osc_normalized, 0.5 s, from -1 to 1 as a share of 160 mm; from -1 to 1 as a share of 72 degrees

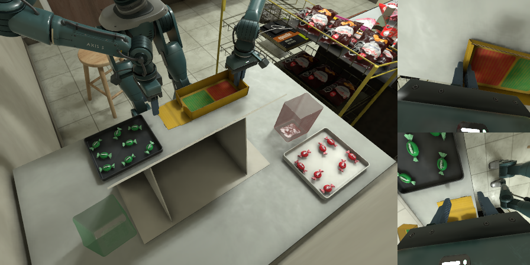R 431 -190 52, -1 -2 -100, -100 5 1, 62. L 490 149 24, 0 0 -100, -6 -100 0, 6. Base. Camera 971 -383 652, -48 35 -81, 58 82 1

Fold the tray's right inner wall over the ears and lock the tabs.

[-0.017, 0.030, -0.225, 0.008, -0.001, -0.009, -0.13, -0.032, 0.006, 0.097, -0.006, -0.127, 0.002, 0.90, 0.000, 0.000, 0.000]
